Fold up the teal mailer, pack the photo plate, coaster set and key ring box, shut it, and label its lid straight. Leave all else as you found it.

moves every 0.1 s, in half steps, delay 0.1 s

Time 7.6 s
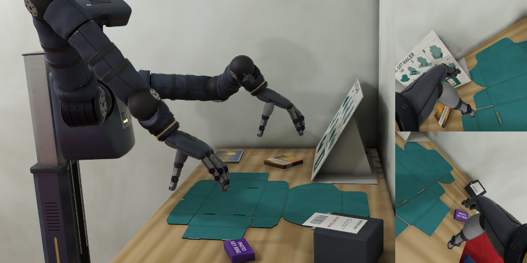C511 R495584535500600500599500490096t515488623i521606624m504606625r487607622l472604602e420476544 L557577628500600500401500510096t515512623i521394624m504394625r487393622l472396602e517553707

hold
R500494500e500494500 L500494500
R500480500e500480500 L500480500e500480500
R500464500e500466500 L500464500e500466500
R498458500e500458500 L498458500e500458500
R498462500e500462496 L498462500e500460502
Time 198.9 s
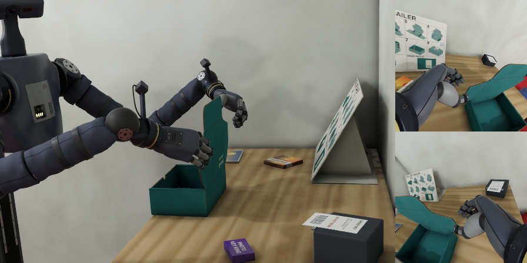C511 R494569555522559578596500473028t515525625i521568625m504568625r488569621l472571609e384569520 L520569650478559422404500528028t515475624i521431625m504431625r488431621l473429609e444588710

R506510520t501506499i500498500m500498500 L496512480t500495499i500503499m500501500
R509520537t500503500i500497500m500497500r500497500l500497500 L491522465t500497500i500503500m500502500r500502500l500503500
R510524545t500506498m500498499 L486524457t500495499i500502500m500501500r500502500
R508522541t500499500m500499500 L486522461500498498500t501488497i500507499m500503499
R504514526 L492514475t500499500i500501500m499500500
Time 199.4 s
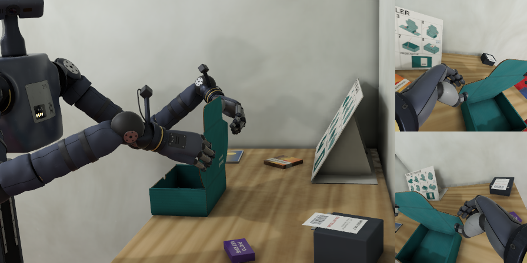C511 R495573563522559578596500473020t515531624i521565625m504566625r488566621l472568609e385571521 L518574642478559422404500527020t515469624i521435625m504433625r488434621l473432609e442590707

Lt500494499i500504499m500502500
R500500502 Lt499507502i500497501m500500501
R500500500 Li500497501
hold
hold
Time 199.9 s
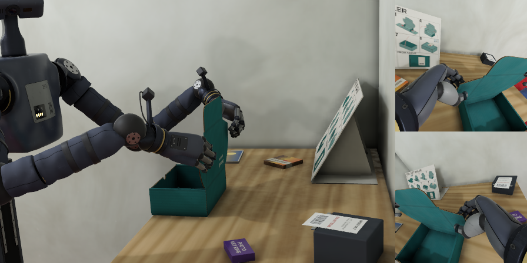C511 R496575565522559578596500473022t515528624i521565625m504566625r488566621l472568609e386572523 L518575640479559422404501527020t515470624i521435626m504434625r488434621l473432609e441592705

hold
R500498500 L500500502
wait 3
Rt500504500i500496500m500495500r500496500l500495500 Lt500495500i500506500m500505500r500504500l500505500
hold
Rt500504500i500495500m500495500r500496500l500495500 Lt500495500i500506500m500505500r500504500l500505500
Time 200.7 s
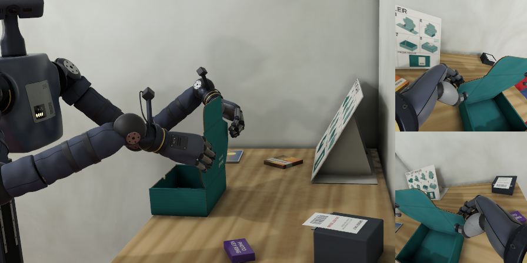C511 R496575565522559578596500473018t515530624i521563625m504563625r488564621l472565609e386572523 L518575640479559422404500527016t515469624i521438626m504437625r488437621l473435609e441592705

Rt500504500i500495500m500495500r500496500l500495500 Lt500496500i500506500m500505500r500504500l500505500
Ri500495500m500495500r500496500l500495500 Lt500496500i500506500m500505500r500504500l500505500
Rt500504500i500495500m500494500r500496500l500495500 Lt500496500i500507500m500505500r500504500l500505500
Rt500504500i500495500m500494500r500496500l500495500 Lt500496500i500506499m500505500r500504500l500505500
Rt500504500i500495500m500494500r500496500l500495500 Lt500496500m500505500r500504500l500505500
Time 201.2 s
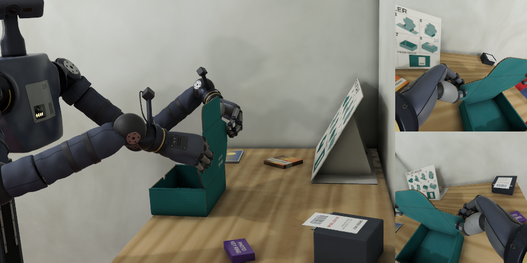C511 R496575565522559578596500473004t516536624i521556625m504555626r488557621l472557609e386572523 L518575640479559422404500527002t515463624i521446626m504445626r488443621l473443609e441592705

Rt499504500i500495500r500495500 Lt501495498i499505498m500501499r500509500l500508500
Rt500504499i500498499m500498499r500492500l501495500 Lt501487495i499508497m500501498r500508500
Rt501513495i500495497m500497497 Lt502480491i499512495m500503497
Rt502520491i499491495m501495496r500496499 Lt503479491i499513495m500504498r501503498
R502496500t502521491r500497498 L500496500r501504498
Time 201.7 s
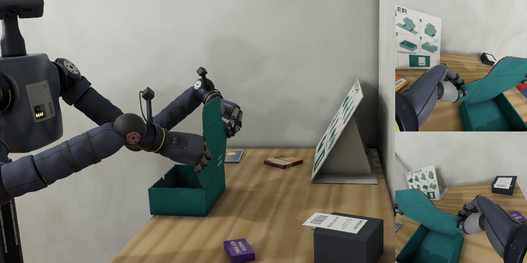C511 R496575565522559578596500473000t516538624i521552625m504552625r487550622l473550609e386572523 L518575640479559422404501527000t515461624i521448626m504447624r487450622l473451609e441592705

R504488500i499489496m501494498l500499500 L502488500t502480492
R510484497 L510484497i498515494r500502499
R520486494i500488495m500494497 L522486494
R533490491 L535490491
R547494488 L547494488
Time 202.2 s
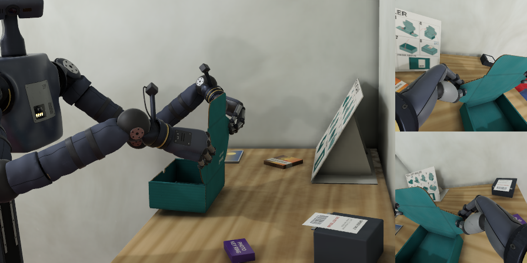C511 R499572564522559578596500473000t516539624i522552625m505551625r487549621l473549609e389571523 L521572639479559422404501527000t515461624i521448626m504448624r487450622l473451609e443589704

R559498483 L559498485
R568500480 L569500482500500500500
R565504482 L565504482
R549508485 L549508485
R531512491 L531512491
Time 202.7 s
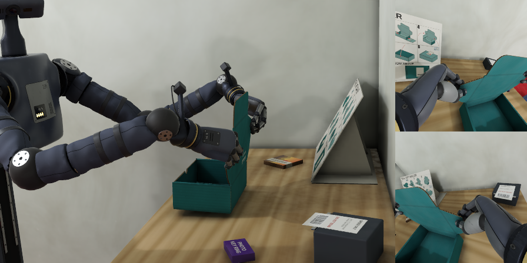C511 R516572559521559578596501473000t516539624i522552625m504551625r487549621l473549609e403567531 L537572635478559422404500527000t515461624i521448626m504448624r487450622l473451609e453578698

R520512494 L520512494
R510510497 L510510497
L504504500
hold
hold
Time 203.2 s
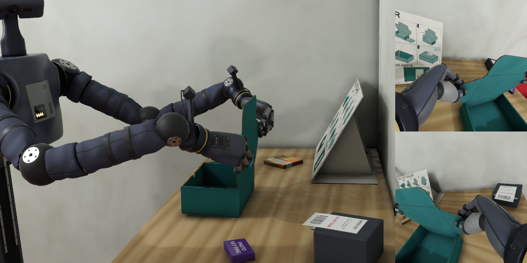C511 R520575558522559578596500473000t516539624i522552625m504551625r487549621l473549609e408566534 L541575634479559422404500527000t515461624i521448626m504448624r487450622l473451609e455574696

hold
R494500503500508500500t500519493i498490496m500495498 L492500501500492500500t500482493i499513495
R487500507500516500500t500518493m500496498e470510477 L484500501500486500500
R481498510500518500500t500517493r501497499 L478500500500484500500t500483493i499512495m500502499
R481500512500518500500 L476498498500482500500
R481500516500524500500t501516494i499491496 L476500496500476500500
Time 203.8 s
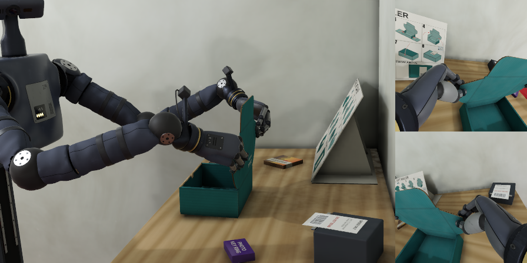C511 R517575559529559575593500464000t515539624i521552625m504552625r487550622l473549609e403568531 L539575634486559421402501518000t515461624i522449626m504448624r487450622l473451609e451580697

R482500520502530500500 L475500494498468500500t501484494
R480500524502532500500 L473500492498466502500e464540503
R480502526502534502500 L471500489498466502500e469532509
R484502528502536502500 L470502485498466500500e470530499
R487502529502536500500 L472502482498464500500e473528490
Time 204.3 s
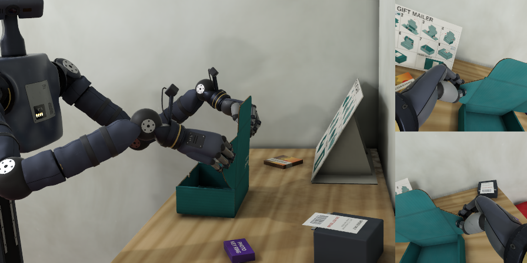C511 R512574561549559564580500440000t515539624i521553625m504551625r487550622l473549609e395572527 L534575635509559420401500489000t514461624i522448626m504447624r487449622l473451609e443590699

R489504529500536500500 L474502480498464500500e481520490
R488504527500536500500 L476502480498466500500e485514489
R491504529502536500500 L476502478498466500500e491508485
R493504531502536500500t500515494m500498499 L478502476498464502500e494504478
R495504533500534502500 L478502474500464502500e500500474
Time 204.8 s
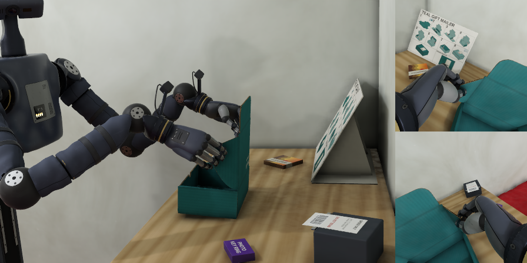C511 R509574566568559544554500416000t516539624i521554626m504551625r488547620l473549609e396580534 L528575632535559427410501457000t515461624i522448626m504448624r487450622l473451609e438595698

R497504534500534502500 L479502472500464500500e503496470
R501504536500536502500 L483502469500464500500e509490465
R504504540500534502500 L485502465498466500500e515484463
R507502537500530500500 L487502467498472500500m501500500e517480468
R507502531500520500500t499511496i500491497m500498499 L491500473500480500500t499488496i498511496e520478478
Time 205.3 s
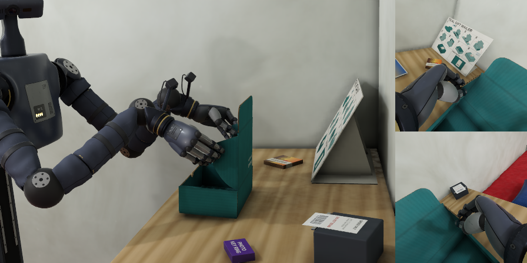C511 R508574573579559519523500403000t516539624i521555626m504552625r488547620l473549609e406584548 L524575627558558443430500429000t516461624i522446627m504449624r488452621l473451609e439594690

R504502518500502502500t499504499i500497499m500499500 L497500486502498500500t499496499i499504499m500499500e521480510
R500502502500486502500t500499500i500500499m500501500r500501500l500501500 L500502500500514502500t499500500i500501500r500499500l500499500e520484542
R497502492500478502500t499498500i500501500m500502500r500503500l500503500 L503502510500522502500t499502499i501500499m499498500r500497500l500497500
R497502486500476502500t499500499i500498499m500500499r500501500l500501500 L505502514500524502500t499499499i500503499m499500500r500499500l500499500
R498498482500476500500t499500500i500499500m500501500r500501500l500501500 L507500515500524500500t499500499i500501499m500499500r500499500l500499500
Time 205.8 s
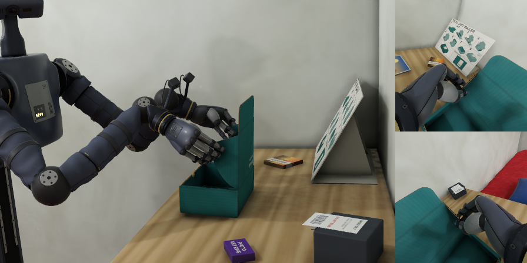C511 R508574575579559518522500402004t517537624i521558626m504553625r488548620l473550609e407584549 L523574625559558444430500428004t517464625i522443627m504447624r488451621l473450609e444589694

R498494480500476500500t500497500i499502500m500504500r500504500l500504500 L507494515500524500500t499502500i500494500m500496500r500496500l500497500
R498490480500476500500t499489500i499510499m500512500r500517501l500516500 L508490517500526500500t499509500i500485499m500489501r500485501l499485501
R498488480500474500500t499495500i500504499m500505500r500509501l500511500 L508486519500526500500t499504500i500490497m500496501r500491501l499491500
R496484482502474500500t499491500i500509498m500510500r500510500l500510500e474480456 L508484519500526500500t499509500i499486495m500491501r500490500l500486500e509482549
R494478480502472498500t499497500i501504499m500505500r500507500l500507500 L506478520498528498500t500501500i499494498m501497500r500496500l500494499
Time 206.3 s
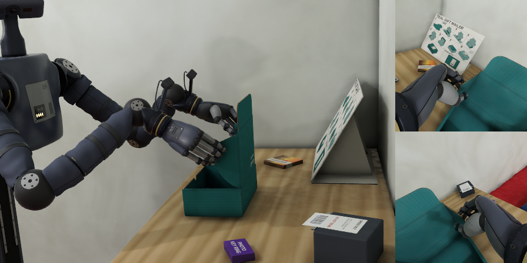C511 R508573570573559535544500410019t516530624i520565626m504562625r488560621l472563609e400582540 L525573629544559432416500446019t515471624i522435626m503439625r488440621l472439610e444589706

R492468481504468496500t499494500i500506500m500508500r500510501l500509500 L504468520496530498500t500506500i500494501m501491500r500490500l501491500
R490460481506466495500i500502501 L502460520494534499500i500500502l500493500
R490456481505466493500t500494500i500504500m500506500r500507500l500506500 L502456520492536497500t500506500i500498501m500492500r500492500l500492500
R492458483503468494500t500496500i500502500l500504500 L502458520492532497500i500499500
R495474488502480496500i500502500 L501474514496520498500l500498500
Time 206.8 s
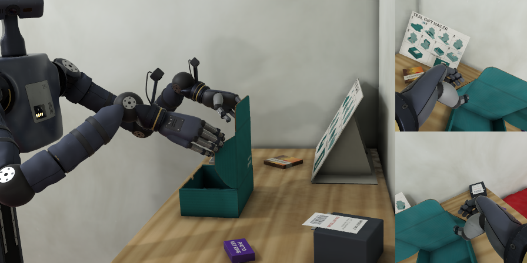C511 R505564566561555557568501427034t515523624i521571625m504571625r488571622l472573609e393575528 L525564634522555419404500473034t515477624i521428626m504429625r488428621l473426610e446582719

R498490496502492498500
hold
hold
L500500500
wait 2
R500502502
hold
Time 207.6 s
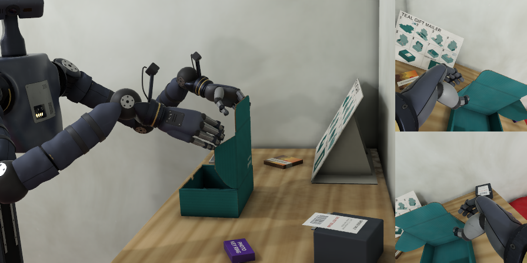C511 R505560565556553563575500433038t515520624i521573625m504574625r488574621l472576609e391572525 L525561635516553417402501482038t515479624i521427625m504426625r488426621l473424609e447580722

hold
hold
R521508484504486498500t500498500i500502500m500501500r500502500l500502500 L526508502496516500500t500502500i500498500m500499500r500498500l500498500
R543518466508470495500t500496500i500503500m500503500r500503500l500504500 L555516505490530501500t500504500i500497500m500497500r500497500l500497500
R556522455510466495500t500497500i500503500l500503500 L569520510488534501500t500503500
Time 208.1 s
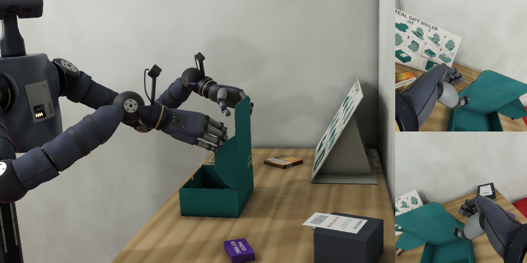C511 R507561564552551568579501439040t515519624i521574625m503574625r488575621l472577609e392572525 L528561636509551415401500490040t515480624i521425625m504426625r488425621l473423610e448579722

R554522457509466493500t500496500i500504500m501504500r500503500l500503500 L567524508488534501500t500504500i500497500m500496500r500497500l500497500
R542530472509470491500l500502500 L550530501488532499500m500498500
R527540487511474491500t500497500i500503500m500503500r500504500l500504500 L530540495488528499500t500504500i500496500m500497500r500496500l500496500
R514552505511476493500 L511552489488524499500
R506554518509478493500 L498554482488520499500i500498500
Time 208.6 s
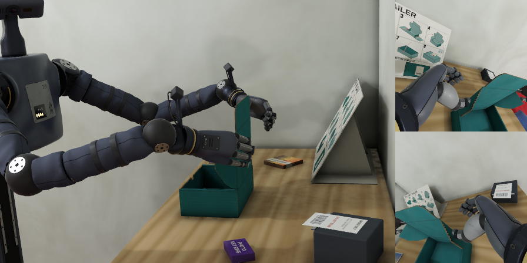C511 R518570557532541585594500465050t514515624i521579625m504579625r488580621l472582609e401570531 L540570636482541411402500520050t515486624i521421625m504421625r488420621l473418610e453574714

R495536533 L480538476492512499500
R486512543500496498500 L467512471
R487498551t501499500 L463498465
R495498551t501501500r500497500l500497500 L466498461t500499500r500502500l500503500
R502500540t501506500i500498500m500499500 L479502464t501494500i500503500m500501500
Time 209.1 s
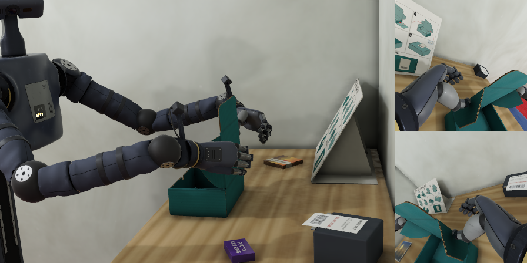C511 R516576568526538589596498473051t515514624i521580625m504580625r488581621l472583609e402576536 L533576628476537410404502527052t515487624i521420625m504420625r488419621l473417610e451579709

R506502526t501512499i500495500m500497500r500495500l500495500 L489500473t501487499i500506500m500503500r500505500l500504500
R506500520t501517497i500491499m500495499e504496500 L494500478t501482497i500510499m500505499l500503500
R504498520t499501500i500495500m500495500r500495500l500496500 L492500481t501484497i500509499m500506499r500505500l500505500
R504498520t499496501m500496500l500497500 L492498483t501486497i499509499m500507499
R506500520t499498501i500499500m500500501r500495500l500495500 L494500482t499507502i500501501m500503501r500505500l500504500
